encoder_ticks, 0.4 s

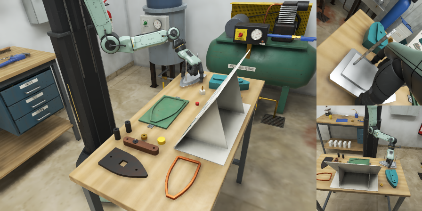R joints -47 4 93 -29 -75 48, 476 304 839, -1 -7 -100, 100 0 -1, 69, tips 19 -4 148, 19 116 149, 8 53 76, -13 51 68. Torso joints 757. Base. Camera 1092 -753 1433, -54 65 -54, 79 61 -7
1508,2089,3108,1713,1199,2598,69,19,-4,148,19,116,149,8,53,76,-13,51,68,757,0,0,2048

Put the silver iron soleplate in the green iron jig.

1453,2049,3254,1829,1148,2367,54,21,45,145,23,70,148,8,53,76,-14,52,67,758,0,0,2048
